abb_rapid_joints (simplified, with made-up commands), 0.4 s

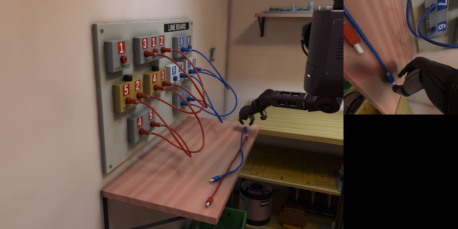R joints -26 28 36 92 22 -40 -25, 269 -567 36, -9 -52 -85, 99 -16 0, 12, tips 13 22 104, 13 57 105, 5 37 62, -9 33 55, -18 33 49. Torso joints 876. Base. Camera 298 962 547, 21 -93 -30, -98 -22 0
MoveAbsJ [-26.2,28.1,36.3,91.8,21.6,-40.1,-24.8], v10, fine, tool0;
g_MoveTo 12.5;
Set_thumb [12.7,21.8,104.5];
Set_index [13.0,56.9,105.3];
Set_middle [5.1,36.9,61.9];
Set_ring [-8.7,33.4,55.3];
Set_little [-17.7,33.3,49.5];
Set_torso [875.6];
Set_base [0.0,0.0,0.0];

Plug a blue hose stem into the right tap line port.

MoveAbsJ [-25.9,28.2,36.2,91.4,21.6,-40.0,-24.9], v10, fine, tool0;
g_MoveTo 12.6;
Set_thumb [12.7,21.5,104.2];
Set_index [13.0,57.1,105.3];
Set_middle [4.7,37.1,61.5];
Set_ring [-8.8,33.4,55.2];
Set_little [-17.4,33.3,49.7];
Set_base [0.1,0.0,0.0];
